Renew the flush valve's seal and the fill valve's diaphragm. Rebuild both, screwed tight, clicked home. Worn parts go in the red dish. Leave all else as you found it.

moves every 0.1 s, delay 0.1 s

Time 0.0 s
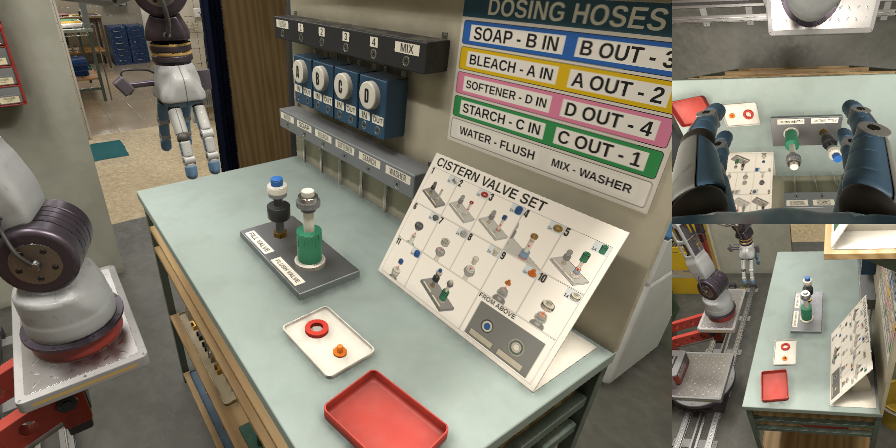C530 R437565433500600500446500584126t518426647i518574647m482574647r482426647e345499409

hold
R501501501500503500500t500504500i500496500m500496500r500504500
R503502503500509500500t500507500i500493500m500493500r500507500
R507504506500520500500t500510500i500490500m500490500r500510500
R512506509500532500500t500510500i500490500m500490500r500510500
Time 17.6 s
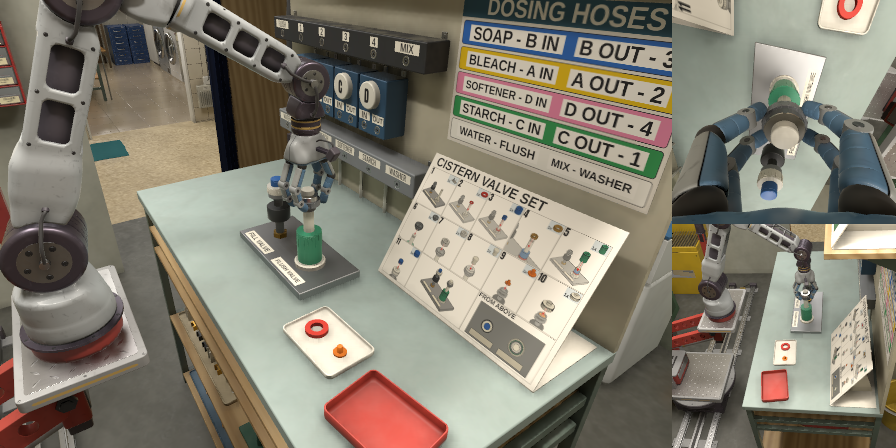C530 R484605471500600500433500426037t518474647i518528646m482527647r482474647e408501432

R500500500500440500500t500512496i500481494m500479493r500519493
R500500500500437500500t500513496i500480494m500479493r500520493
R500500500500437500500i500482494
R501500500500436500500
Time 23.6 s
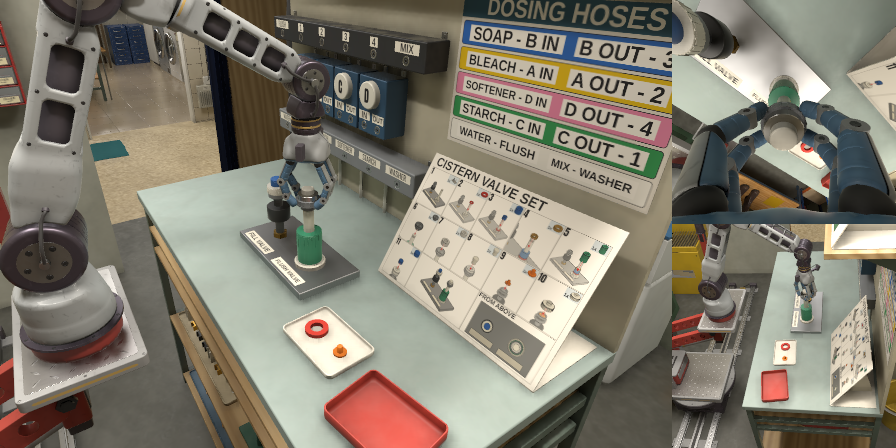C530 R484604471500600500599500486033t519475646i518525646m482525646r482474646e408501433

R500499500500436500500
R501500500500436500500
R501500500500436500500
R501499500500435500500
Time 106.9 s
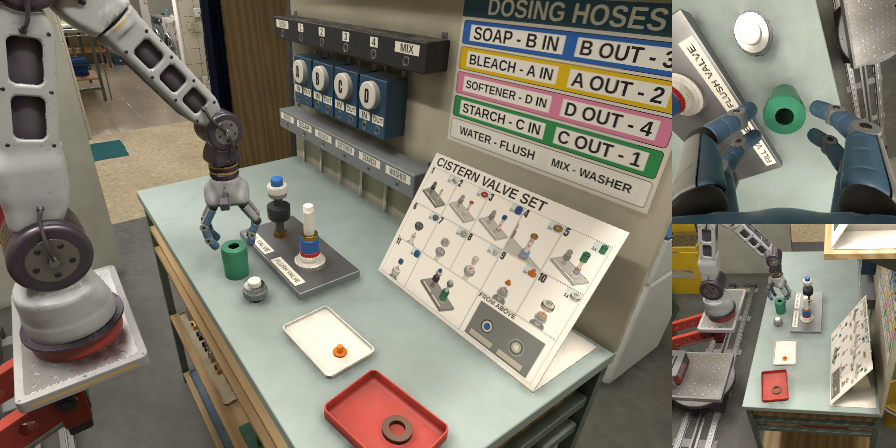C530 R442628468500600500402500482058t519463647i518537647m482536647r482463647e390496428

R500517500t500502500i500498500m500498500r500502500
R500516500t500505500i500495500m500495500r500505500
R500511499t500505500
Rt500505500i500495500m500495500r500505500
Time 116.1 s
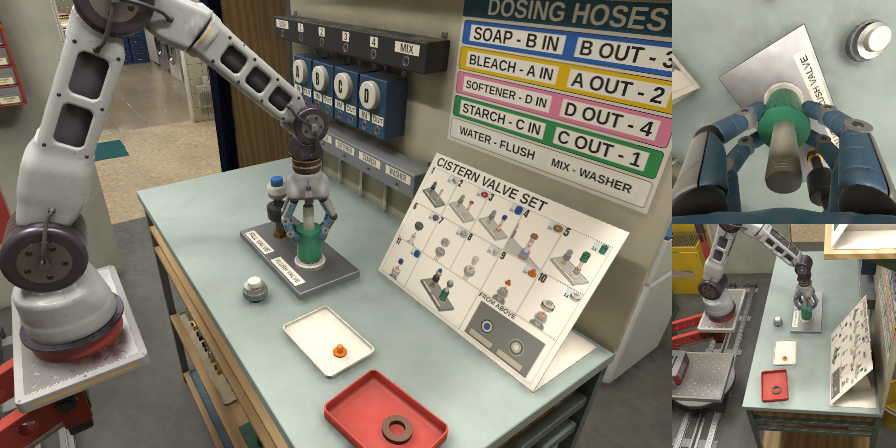C530 R484625471500600500400500494038t519473646i518527646m482528646r482472646e416506437

R500500500500558500500t499514496i501480494m501480494r501520494
R500500500500562500500i501480494m501480494r501520494
R500500500500564500500i501480494m501480494r501520494
R500500500500564500500i501480494m501480494r501519494
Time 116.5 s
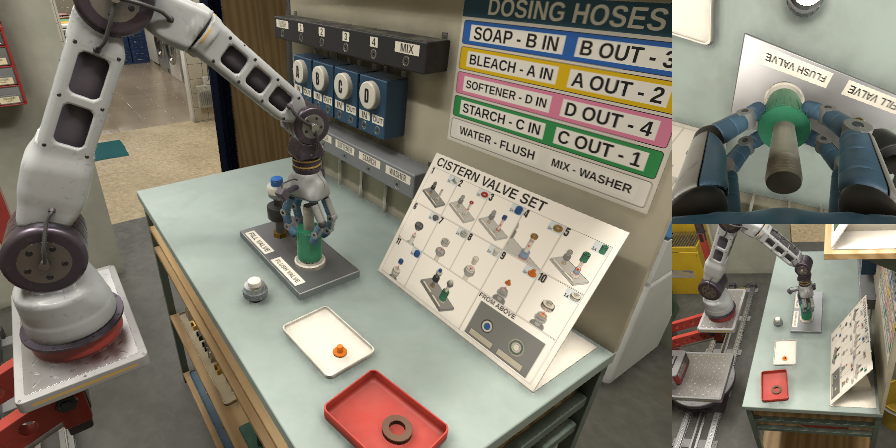C530 R484625471500600500426500567038t518473646i518527646m482528646r482472646e417506437

R500500501500564500500i501480494m501480494r501519495
R500500501500563500500i501480494m501480494r501519495
R500500501500563500500i501480494m501480494r501519495
R500500500500563500500i501481494m501481494r501520494
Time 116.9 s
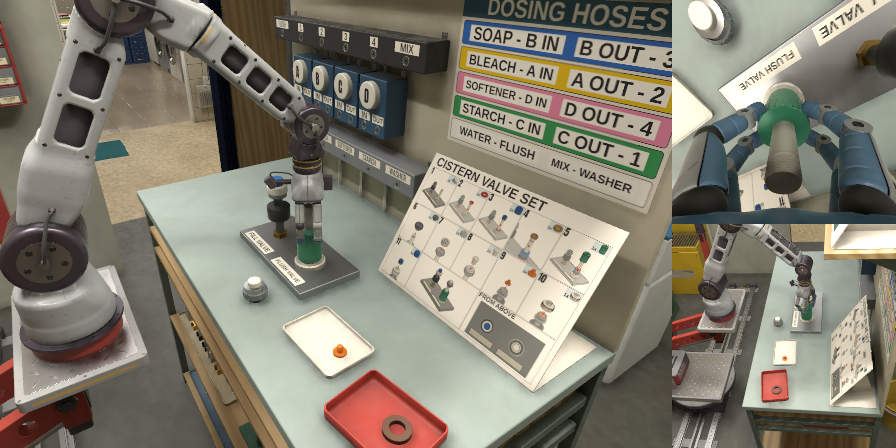C530 R484625471500600500505500600038t518473646i518527646m482528646r482472646e417506437

R501500500500564500500i501481494m501481494r501520494
R501500500500564500500i501481494m501480494r501520494
R501500501500564500500i501481494m501481494r501520494
R501500501500563500500i501481494m501481494r501520494
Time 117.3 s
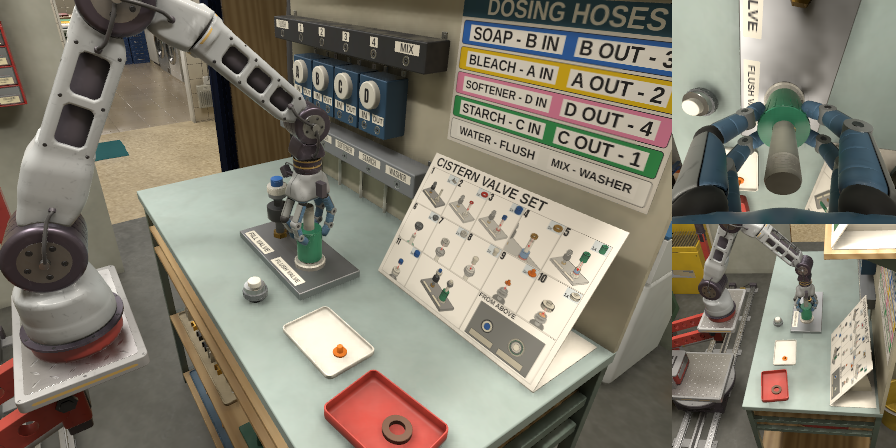C530 R484625471499600500580500560038t518473646i518527646m482528646r482472646e417506437

R501500500500563499500i501481494m501481494r501520494
R501500500500563499500i501481494m501481494r501520494
R501500500500564500500i501481494m501481494r501520494
R501500500500564500500i501481494m501481494r501520494
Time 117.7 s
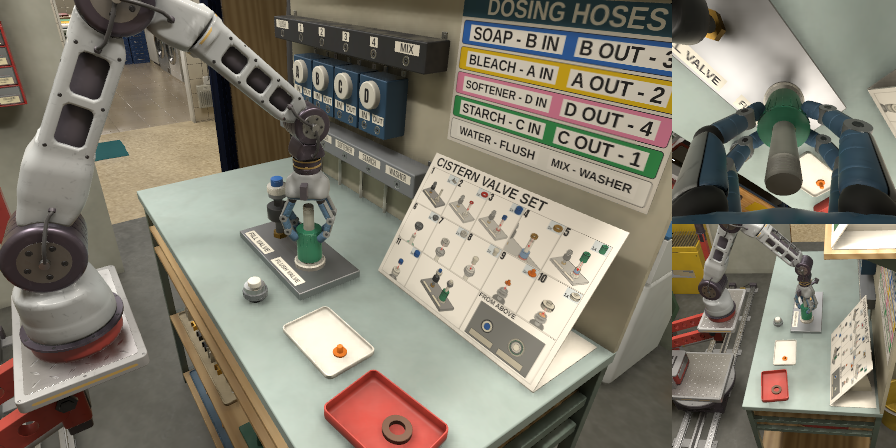C530 R484625471500600500597500477038t518473646i518527646m482528646r482472646e417506437

R501500500500564500500i501481494m501481494r501520494
R501500500500563499500i501481494m501481494r501520494
R501500500500563499500
R500500500499563500500
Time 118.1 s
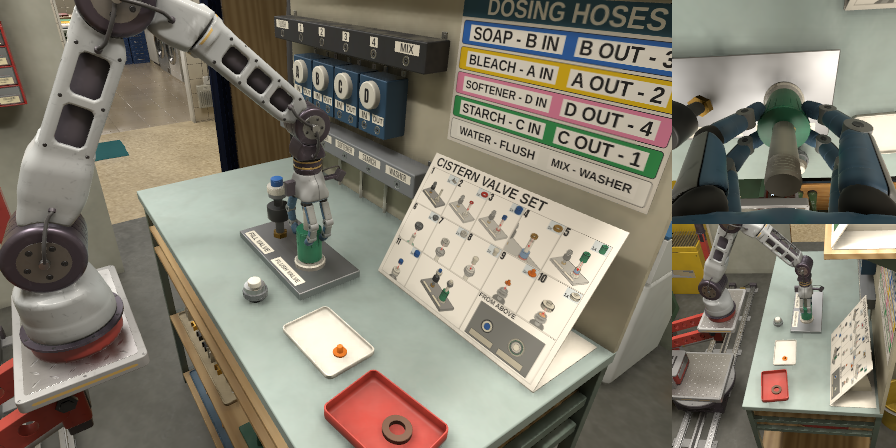C530 R484626471500600501544501410038t518473646i518527646m482528646r482472646e417506437

R500500500500564500500t500508498i501488497m501488497r501512497
R500500500500564500500t500501500i500498500m500498500r500502500
R500500499500560499500t500499500i500501500m500501500r500499500
R500500499499549500500
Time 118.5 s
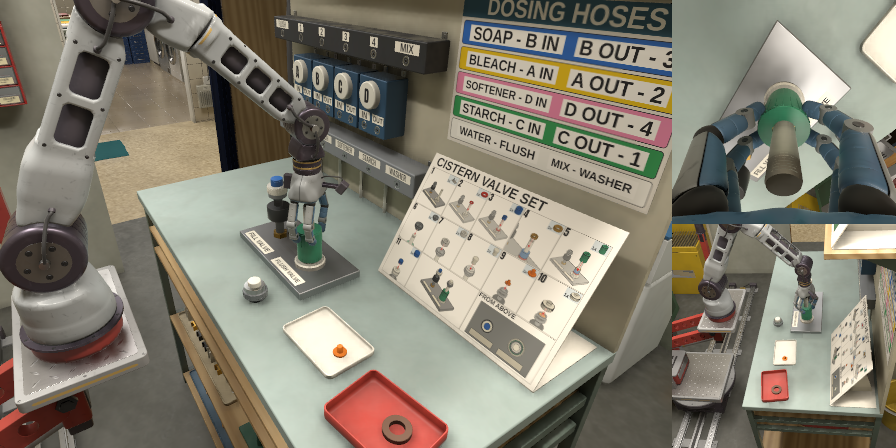C530 R484626471500600501458501409040t519472647i518528647m482529647r482471647e417506437

R500500500499530500500t500499500r500499500
R500500500500501500500i500501500m500501500
R500500500500473500500t500496500i500504500m500503500r500496500
R500500500500452500500t500493500i500506500m500506500r500494500
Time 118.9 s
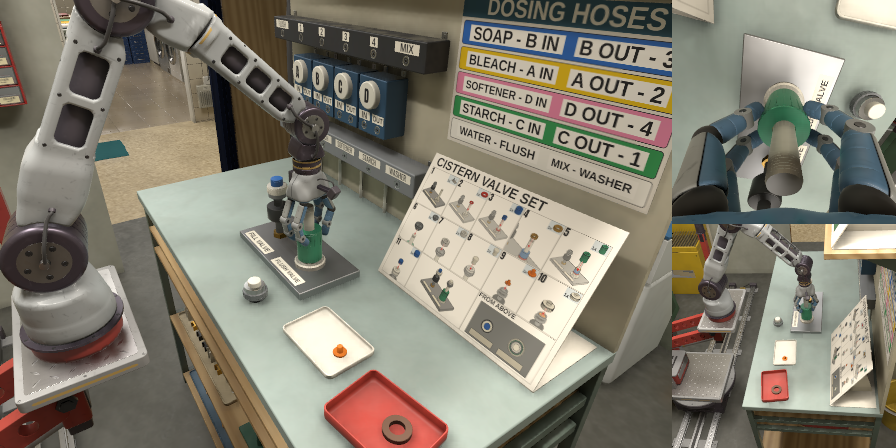C530 R484625471500600500436500423043t519470647i518530647m482530647r482469647e417506437

R500501501500441500500t500493500m500506500r500494500
R500500500500437500500t500497500i500503500m500503500r500497500
R500500500500437501500r500499500
R500500500500437501500t500501500r500501500
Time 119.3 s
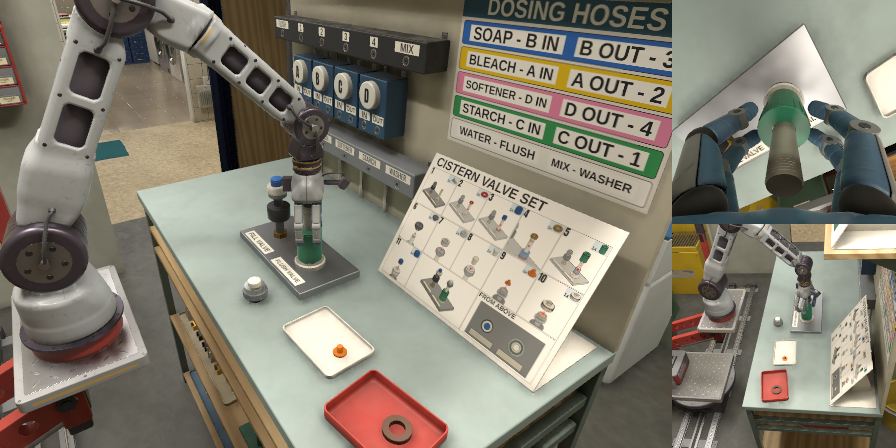C530 R484626471500600500511500401055t519464647i518535646m482536646r482464647e417506437

R500500500500437500500t500501500
R500500500500436500500
R500500500500436500500
R500500500500436501500
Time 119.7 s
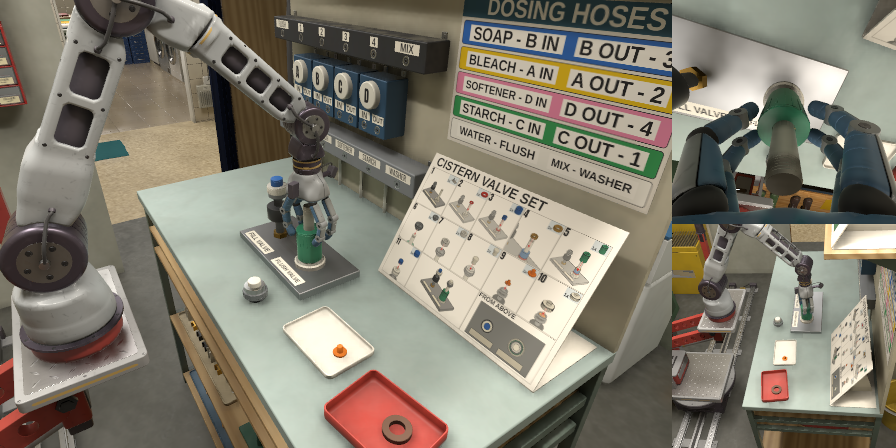C530 R484626471500600500584500445054t519465647i518535646m482536646r482465647e417506437

R500500500500437501500
R500500500500437500500
R500500500500437500500
R500499500500436500500
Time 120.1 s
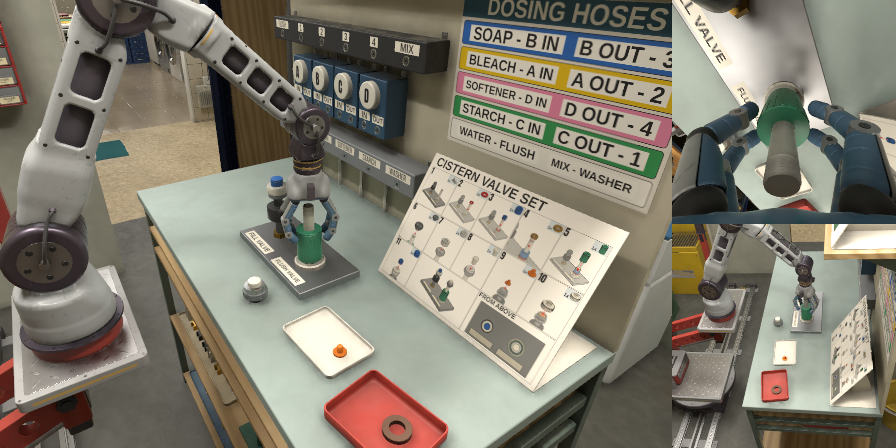C530 R484626471500600500596500529054t519465647i518535646m482536646r482465647e417506437

R500500500500436501500
R500500500500437501500
R500501500500437500500
R500500500500437500500
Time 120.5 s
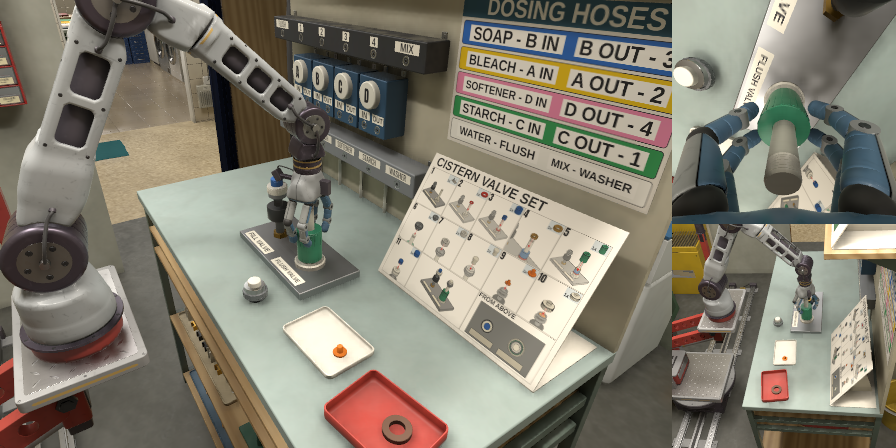C530 R484626471500600500538500592054t519465647i518535646m482536646r482465647e417506437

R500500500500436500500
R500500500500436501500
R500500500500436501500
R500500500500437500500
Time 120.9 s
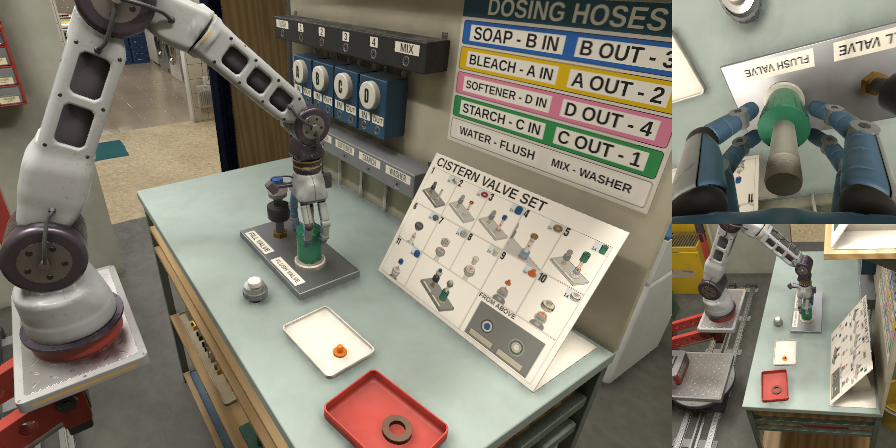C530 R484626471500600500452500588054t519465647i518535646m482536646r482465647e417506437

R500500500500437500500t500503500i500497500m500497500r500503500
R500500500500437500500t500505500i500495500m500495500r500505500
R500500500500440500500t500505500r500505500
R500500500500451500500t500505500i500495500m500495500r500505500
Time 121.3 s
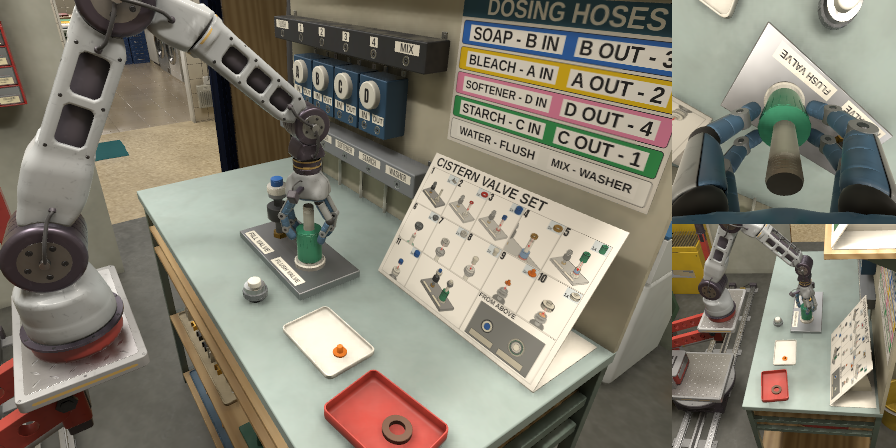C530 R484626471500600500402500520048t519468647i518532647m482533647r482468647e417506437

R500500500500465500500t500506500i500495500m500495500r500505500
R500500500500482500500t500506500i500495500m500495500r500505500
Rt500502500i500498500m500498500r500502500
Rt500507498i500490498m500490498r500510498
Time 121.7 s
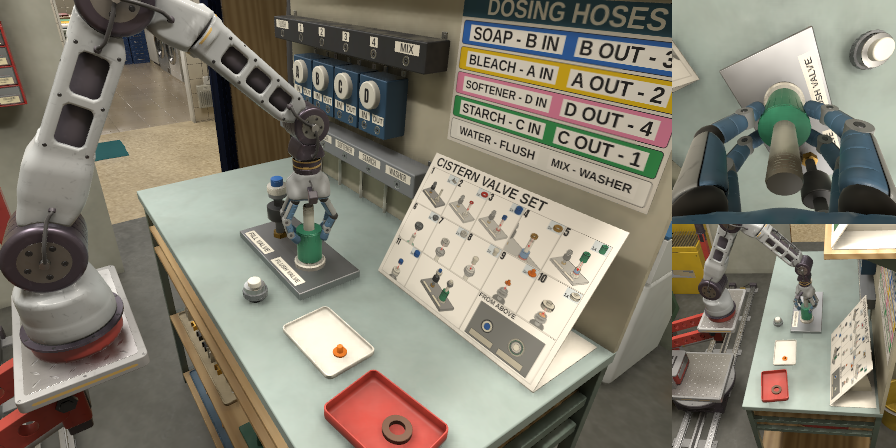C530 R484626471500600500402500478042t519472647i518530647m482530647r482471647e417506437

Rt500512496i500482495m500483495r500517495
R500500500500501500500t500515495i500478493m500479493r500521493
R500500500500511500500
R500500500500524500500i500480494m500480494
R500500500500541500500t499510497i500485496m500486496r500514496
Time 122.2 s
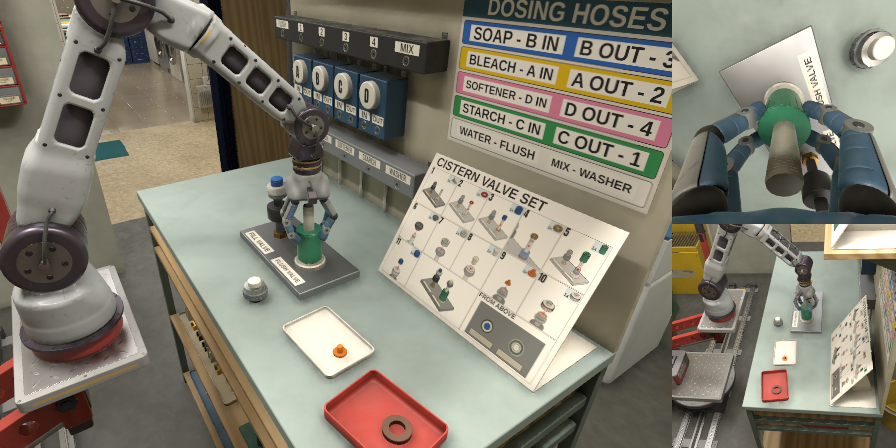C530 R484626471500600500401500483039t519473647i518528646m482528646r482473646e417506437

R500500500500554500500t499509497i500486496r500513496
R500500500500561500500t499510497i500485496r500514496
R500500500500563500500t500512496i500483495m500483495r500517495
R500499500500564500500t500514496i500481495m500482495r500519495
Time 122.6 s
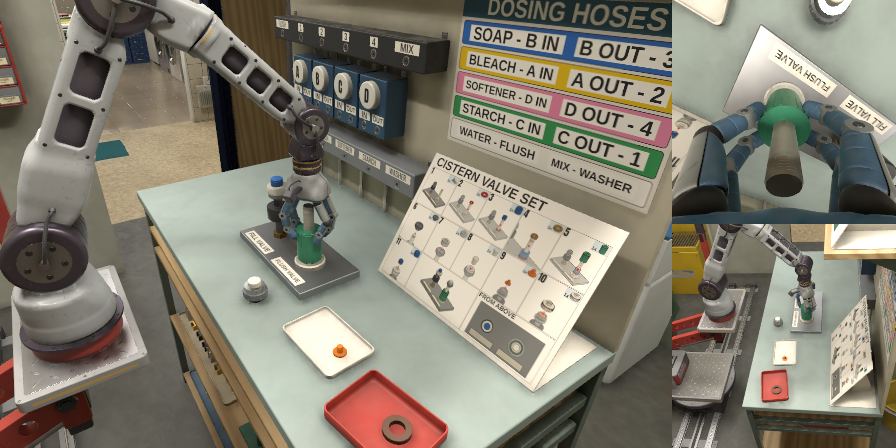C530 R484626471500600500413500549040t519472646i518528646m482528646r482472646e417506437

R500499501500564500500i500480494m500481495r500520494
R500500501500564499500
R500500501500564499500
R500499501500564500500
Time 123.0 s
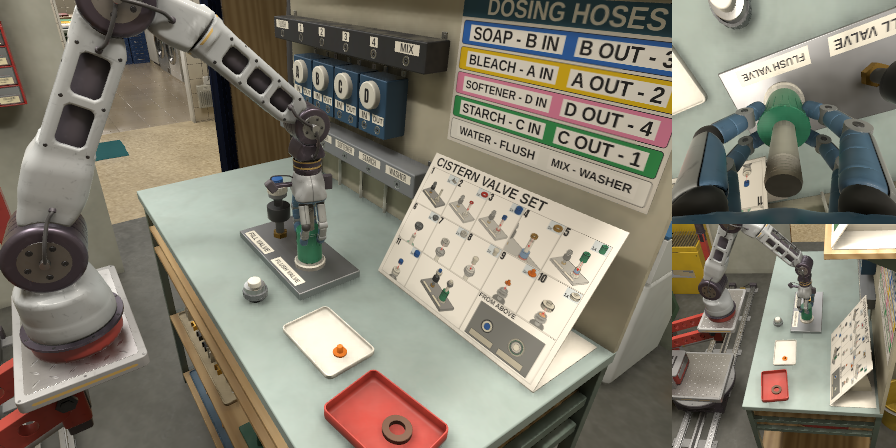C530 R484626471500600500483500598039t519473646i518528646m482528646r482472646e417506437

R500499501500563500500
R500499501500563500500
R500499501500563500500
R500499501500564500500
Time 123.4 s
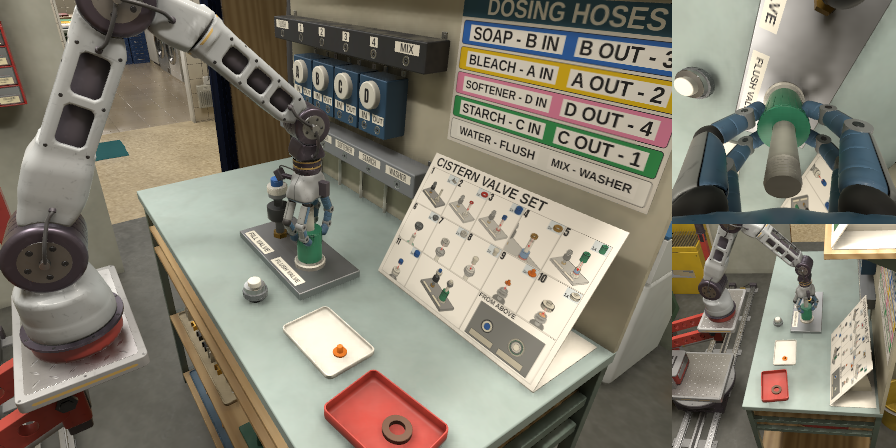C530 R484626471500600500565500576039t519473646i518528646m482528646r482472646e417506437

R500499501500564499500
R500499501500564499500
R500499501500564500500
R501499501500564500500
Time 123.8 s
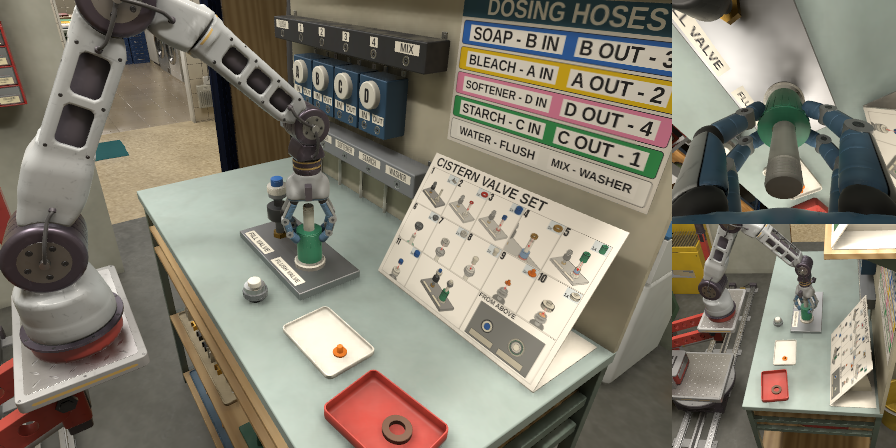C530 R484626471500600500600500498039t519473646i518528646m482528646r482472646e417506437

R501499501500563500500
R501499500500563499500
R501499500500564499500
R500499500500564499500
